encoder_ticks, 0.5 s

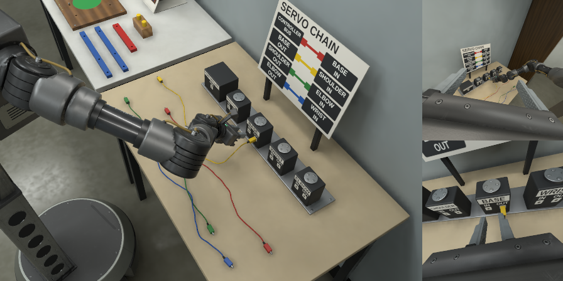R joints 52 60 -96 92 3 -40 -82, 591 -466 96, 75 -14 -65, -18 -98 0, 26. L joints 109 44 -60 143 -51 -9 -43, 400 38 653, 41 -87 -29, -91 -41 -5, 110. Torso joints 897. Camera -145 -1010 1199, 46 42 -78, 68 -73 0
2634,2734,954,3098,2088,1591,1116,26,3293,2548,1367,3671,1467,1940,1561,110,897

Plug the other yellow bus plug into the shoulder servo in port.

2673,2677,911,3172,2097,1658,969,26,3295,2548,1367,3671,1466,1941,1563,110,896
